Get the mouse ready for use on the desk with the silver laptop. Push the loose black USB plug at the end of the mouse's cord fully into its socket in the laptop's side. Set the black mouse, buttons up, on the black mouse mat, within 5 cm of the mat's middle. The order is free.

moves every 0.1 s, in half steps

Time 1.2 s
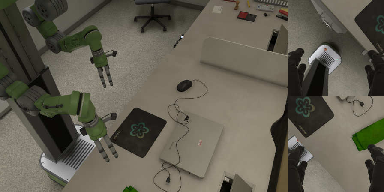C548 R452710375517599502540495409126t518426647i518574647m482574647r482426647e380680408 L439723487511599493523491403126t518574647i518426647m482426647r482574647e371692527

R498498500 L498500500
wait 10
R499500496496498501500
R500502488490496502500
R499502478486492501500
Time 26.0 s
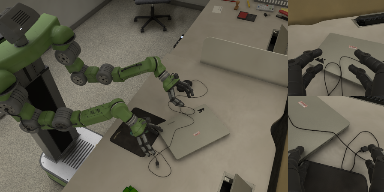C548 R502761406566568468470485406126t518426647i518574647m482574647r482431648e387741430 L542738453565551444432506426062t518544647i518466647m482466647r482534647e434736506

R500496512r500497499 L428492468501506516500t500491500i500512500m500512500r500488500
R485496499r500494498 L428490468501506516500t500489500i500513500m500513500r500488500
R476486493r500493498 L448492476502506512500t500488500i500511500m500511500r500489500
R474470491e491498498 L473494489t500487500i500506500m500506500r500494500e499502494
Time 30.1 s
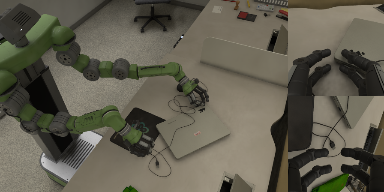C548 R493752386560574470573434484021t518480631i518516631m482516631r482484631e387739420 L572763468563553444434500425020t518518646i518482647m482482647r482515645e455732512

R502502508472474514500t500500499m500498499r500501499 L512500467
R504504507472474514500t500503498i500494497m500494497r500505497 L513500463r500505502
R504504507474472514500t500502500i500499500m500500499r500499500 L512500461r500508503
R501504504474472514500t500503499i500497499m500498499r500502499 L511500457r500511504
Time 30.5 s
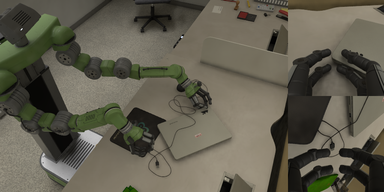C548 R494753388559574467580441512015t518483630i518514630m482514629r482486630e388739422 L575764462563554444434500425020t518518646i518482647m482482646r482509643e458729509

R499504506474474514500t500501501i500503502m500503502r500498502 L508498461m500499500r500514505
R502506510475474515500i500502501m500502501r500498501 L496488482r500516505
R502506512475472515500m500502501r500498501 L487474505r500519506
R502506512475472516500 L477450509r500519505
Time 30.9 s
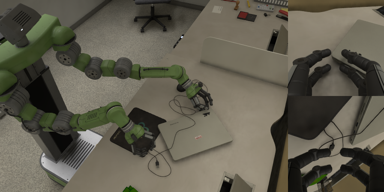C548 R495754390557574465581455538016t518484631i518515631m482516630r482484631e389740423 L575761461563554444434500425020t518518646i518482647m482482646r482519647e459727507

R500506512475472516500 L467434501r500515503
R500506510475474516500 L453430491
R500508508475474516500 L440440488500502502500r500495499
R500510510475474516500 L426454487502504502500r500490498
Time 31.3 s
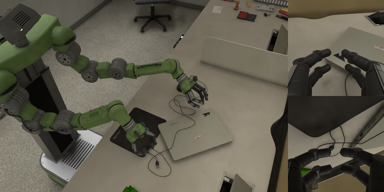C548 R496756392556574462576474560016t518484631i518516631m482516630r482484631e390741425 L565748459563554444434500425020t518518646i518482647m482482646r482526649e452728507

R502512510476474513500 L413464484502506502500r500490498
R499516506478476513500 L405472477503506504500
R498520502478478513500 L402472473503506505500
R498524500481478514500 L402474473503506505500
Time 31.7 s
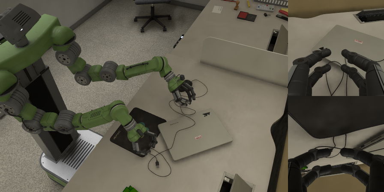C548 R496760393555573460565492575016t518484631i518516631m482516630r482484631e390743426 L547743455560556443431500427020t518518646i518482647m482482646r482519647e439732507

R498524500482482512500 L409476476503506504500
R498514500489488506500 L442484486502506502500
R498506500
hold
